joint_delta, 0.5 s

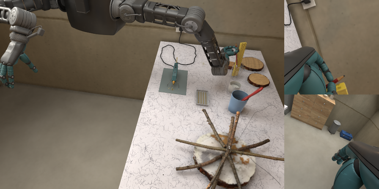R joints 94 17 -82 90 -123 87 -101, 596 30 355, 4 7 -100, 100 -9 3, 96, tips 15 -12 123, 21 106 124, 4 106 125, -13 107 122. L joints -4 95 -101 69 -97 77 86, -252 822 213, -65 70 28, 76 62 20, 0, tips 18 -36 106, 19 -53 107, 6 -44 67, -10 -41 59. Torso joints 336. Base. Camera 1034 721 870, -68 -28 -67, -38 93 0

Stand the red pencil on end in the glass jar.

Rt500500500 L488379497333538493450500t500497499i501504498m500499500r500500500
